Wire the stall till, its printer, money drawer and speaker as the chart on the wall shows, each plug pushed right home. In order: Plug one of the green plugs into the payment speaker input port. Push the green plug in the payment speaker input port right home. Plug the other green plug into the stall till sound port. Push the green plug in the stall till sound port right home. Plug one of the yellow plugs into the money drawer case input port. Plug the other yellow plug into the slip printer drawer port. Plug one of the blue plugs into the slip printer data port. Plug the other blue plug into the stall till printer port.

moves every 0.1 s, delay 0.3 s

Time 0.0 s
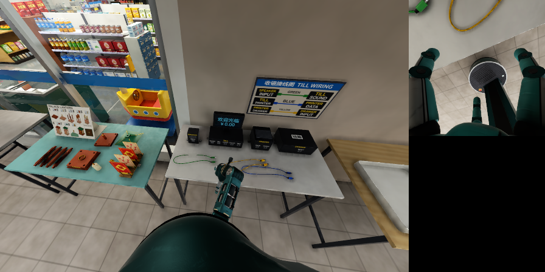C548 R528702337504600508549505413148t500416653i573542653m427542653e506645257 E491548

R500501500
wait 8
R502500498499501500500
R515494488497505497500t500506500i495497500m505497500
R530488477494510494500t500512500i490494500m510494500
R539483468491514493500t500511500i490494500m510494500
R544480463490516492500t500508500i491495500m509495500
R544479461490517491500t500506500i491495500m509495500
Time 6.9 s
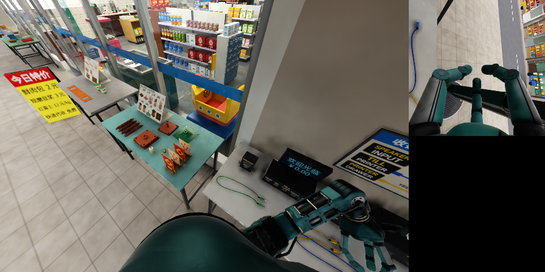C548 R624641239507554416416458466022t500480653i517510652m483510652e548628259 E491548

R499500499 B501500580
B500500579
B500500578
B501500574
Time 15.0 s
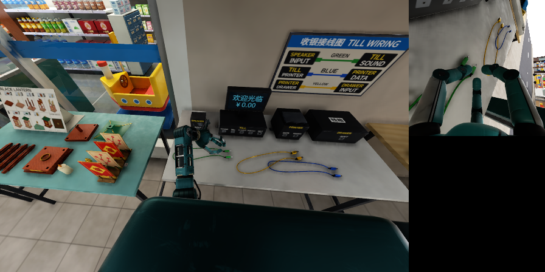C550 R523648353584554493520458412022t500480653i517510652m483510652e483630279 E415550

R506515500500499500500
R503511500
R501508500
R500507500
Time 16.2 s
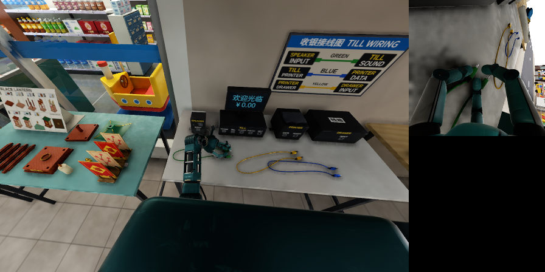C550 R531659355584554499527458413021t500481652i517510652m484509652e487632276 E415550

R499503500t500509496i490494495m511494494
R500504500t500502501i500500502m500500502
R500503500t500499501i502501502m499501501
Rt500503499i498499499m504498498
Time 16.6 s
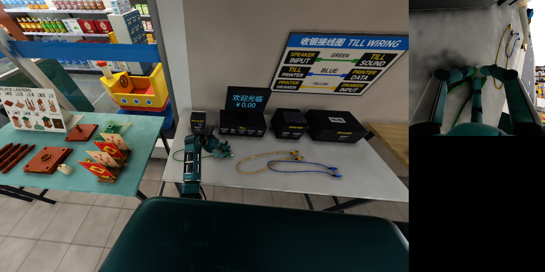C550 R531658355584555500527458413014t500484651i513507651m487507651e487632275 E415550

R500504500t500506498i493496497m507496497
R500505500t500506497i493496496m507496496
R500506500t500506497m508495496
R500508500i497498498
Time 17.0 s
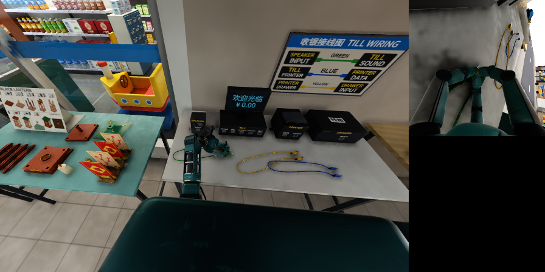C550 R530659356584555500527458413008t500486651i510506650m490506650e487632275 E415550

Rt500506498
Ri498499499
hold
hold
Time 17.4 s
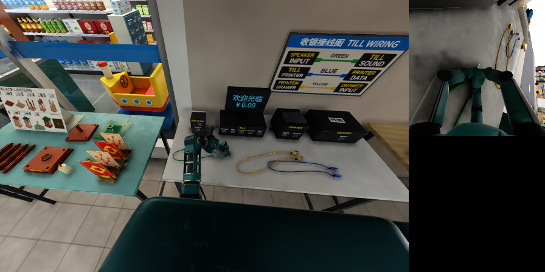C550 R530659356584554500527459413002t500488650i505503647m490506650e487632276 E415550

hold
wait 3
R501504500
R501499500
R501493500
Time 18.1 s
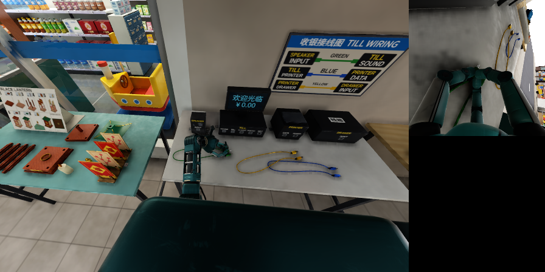C550 R530659356584554501527458413002t500488651i504502647m490506650e487632276 E415550

R500488500
R500485500t500504498i497498499m507496496
R500485499t500504498
R500491500t500497503i506504505m496502503
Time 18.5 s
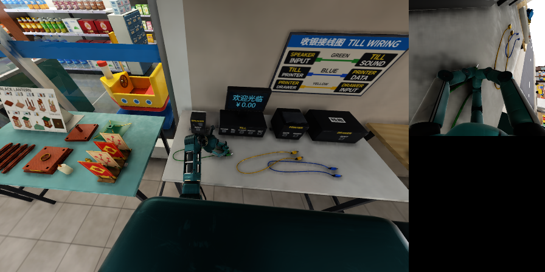C550 R531657355584555500527458413000t500490650i505503647m492505650e487632275 E415550

Rt500499501i503502503m500500501
Rt500499501i504502503m498501502
Rt500501500i499500500m501500500
Rt500504498i495497497m505497497
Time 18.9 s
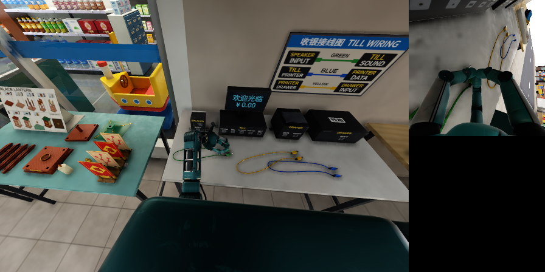C550 R531652355584555500527458413001t500490651i506503649m492505650e487631276 E415550

Rt500501500i499500500m501499500
Rt500503498i497498498m504498498
R493502496t500501499i498499499m502499499
R482502489t500496500i503502500m497502500
R476503485t500491502i508505502m492505502
R476503485t500490502i510506502m491505502
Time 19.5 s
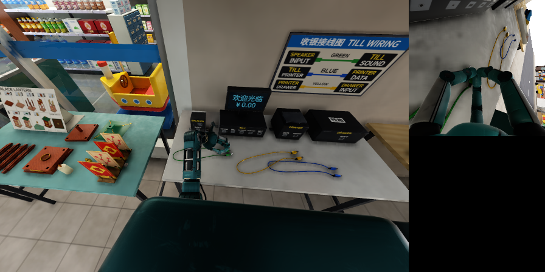C550 R530652355584555500527458413001t500491651i507504651m492504651e487631276 E415550

R482503488
R488502493
R494502496i501501500
hold
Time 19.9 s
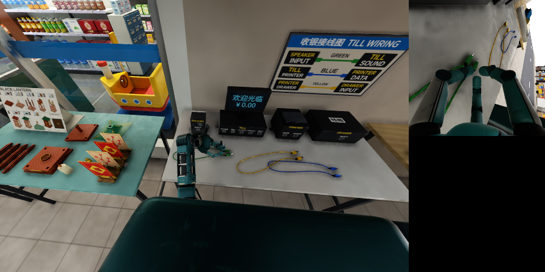C550 R522652350584555500528458413016t500483652i514508652m486508652e483634272 E415550

hold
R502501502500501500500
R512503510500505500500
R522506519499509500500
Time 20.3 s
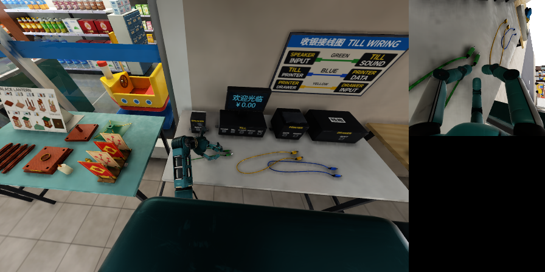C550 R518653348584555500527458413023t500480653i517510652m483510653e482635270 E415550

R525507521499510500500
R522509518500508500500
R515511510501505500500
R509511503t500503500i498499500m502499500
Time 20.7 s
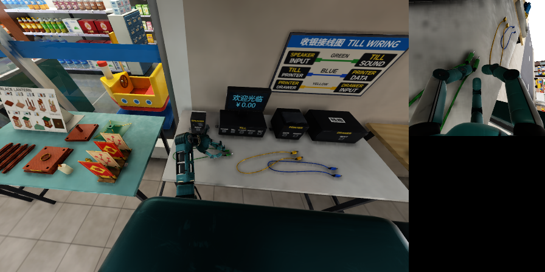C550 R523654352584554494521458412023t500480653i517510652m483510653e483631276 E415550

R504508499t500504498i496498498m504497498
R501505498t500503500i499499500m502499500
R500504498t500501500m501499500
R500504498t500503499i496498499m504498498
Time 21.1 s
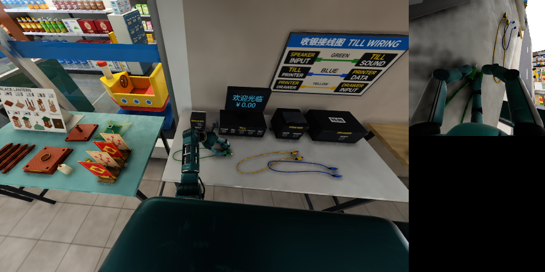C550 R530658357583554486513458410022t500481653i517510652m484509653e486626283 E415550

Rt500502500i499499500m501500500
Rt500501500
R501503500t500504498i496498498m504498498
R501505500t500508496i491495495m509495495
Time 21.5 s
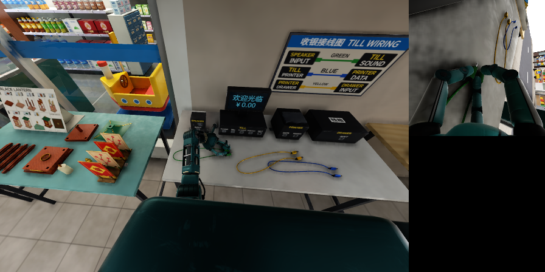C550 R531659356583554487513458410015t500484652i515509652m487507651e486627282 E415550

R501506500t500509496i491495495m510494495
R501507500
Rt500507497
hold
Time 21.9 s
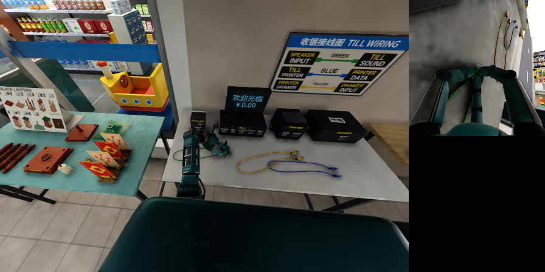C550 R531659356583554487513458410009t500486651i510506650m489506651e486627282 E415550

hold
hold
hold
hold
hold
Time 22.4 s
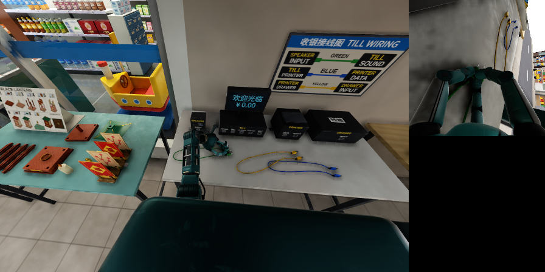C550 R531659356583554487513458410004t500487651i505503647m490506651e486627283 E415550

R501506500
R501502500
R501498500
R501492500
R500487500
R500485500500500500500
R500486499
R500491500
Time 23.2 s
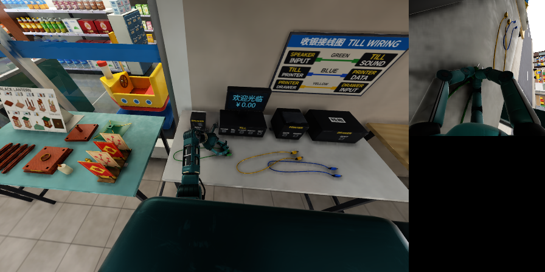C550 R531657356583555487513458410004t500487651i505503647m490506651e486627282 E415550

hold
hold
hold
R491495503500490500500
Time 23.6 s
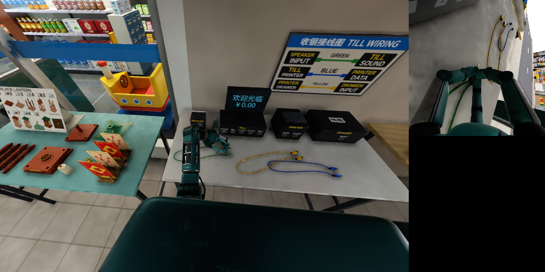C550 R531652356583555487514458410004t500487651i505503647m490506651e486626283 E415550

R481491507499479501500
R475494508499473501500
R473498509499471500500
R472500509499469500500
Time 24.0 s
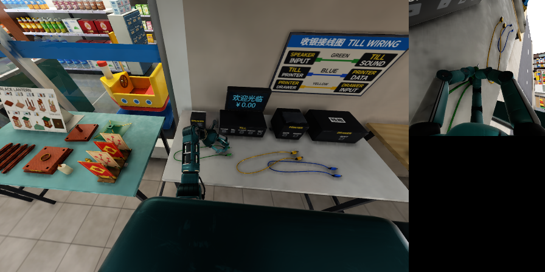C550 R529651356583555492519458411004t500487651i505503647m490506651e486627281 E415550

R472501509500469501500
R473501509500469501500
R473501508500469500500
R473501507500469500500
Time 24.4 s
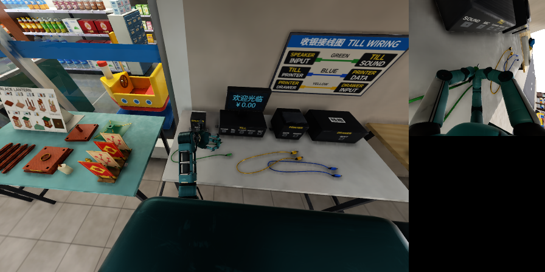C550 R517648362579556527555457428004t500487651i505503647m490506651e485634272 E415550

R472501507501469500500
R472501507501469500500
R473502507501470500500
R476502507502472500500
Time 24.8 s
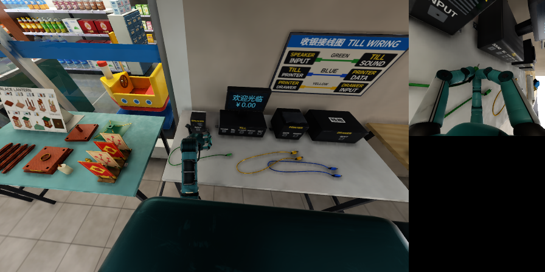C550 R504648366558556559582457461004t500487651i505503647m490506651e486638266 E415550

R479503507502476500500
R486505510501484501500
R493506512500491501500
R498504508500496500500
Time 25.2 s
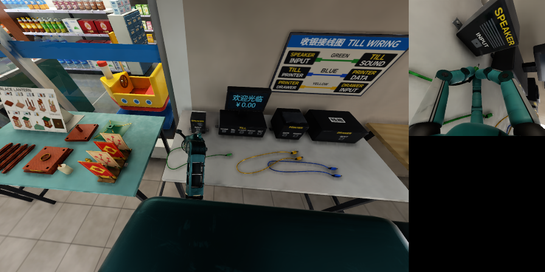C550 R492649370526554580590457499004t500487651i505503647m490506651e489638264 E415550

hold
hold
hold
hold
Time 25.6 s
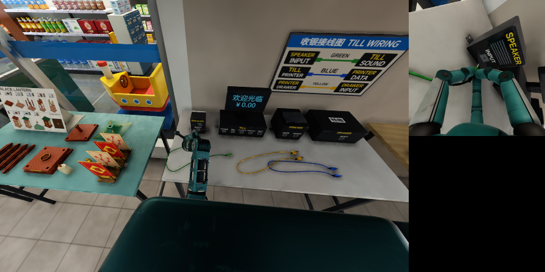C550 R487650374512553584590458514004t500487651i505503647m490506651e490637267 E415550

R501502506
R503502511
R505501513501501500500
R505501513
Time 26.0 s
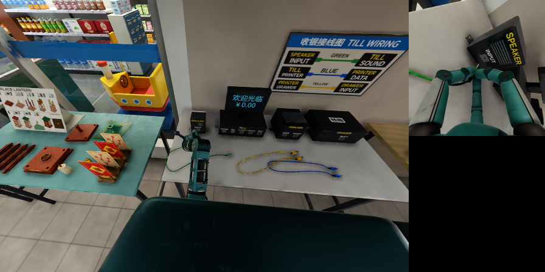C550 R487650374512553584590458514004t500487651i505503647m490506651e490637267 E415550

R503501510500501500500
R501501507
R500501505
R500501504
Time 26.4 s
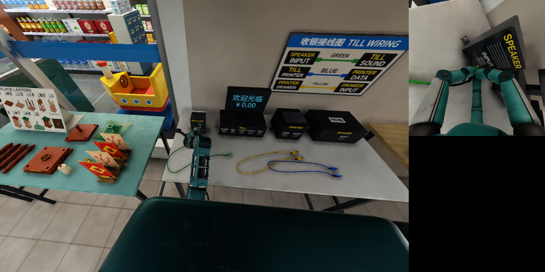C550 R489650379513553584590458513004t500487651i505503647m490506651e491635271 E415550

R500501503
R500501503
hold
Rt500506497i501500501m507496496
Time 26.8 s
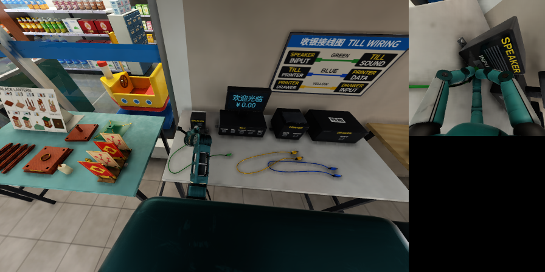C550 R489650382513553584590458512004t500487651i505503647m490506651e491633273 E415550

Rt500503499i504502503m503498499
Rt500502499i505503503m502499499
Rt500503499i503502502m503498499
R500501501
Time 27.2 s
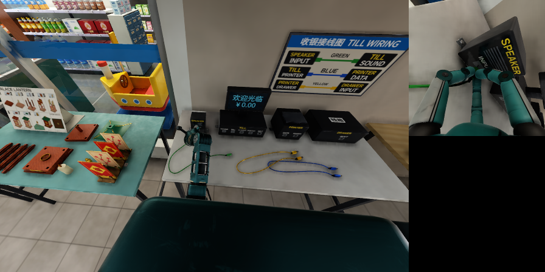C550 R489650383513553584590458512003t500487651i505503647m490506651e491633274 E415550

R501502503m504498498
R501502504t500504499i499500500
hold
R500501502t500502499
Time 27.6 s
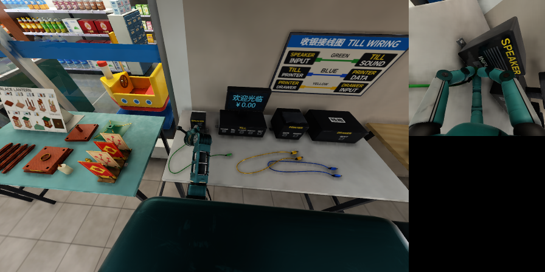C550 R489650383513553584590458512007t500486652i509505650m490506651e491633274 E415550

R500501502
R500501502t500499500i502501501m499500501
Rt500494501i505503502m495503502
Rt500492502i507504503m492505503
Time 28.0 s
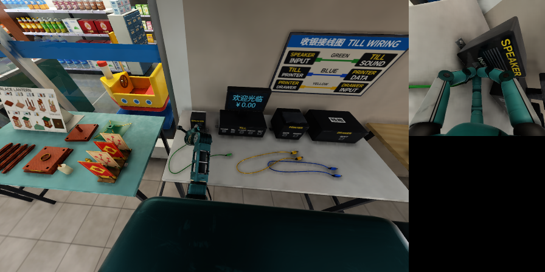C550 R490651384513553584590458512003t500489651i508505650m492505650e491632275 E415550

Rt500493502i506504502
hold
Rm498501500
hold
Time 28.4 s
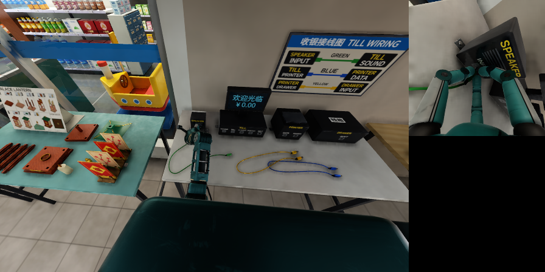C550 R490651384513553584590458512012t500485652i512507652m488507651e492632275 E415550

hold
R500505497502497500500
R499508495504494500500
R500509494504494499500
R500508496502496499500t500504500i497498500m502499500
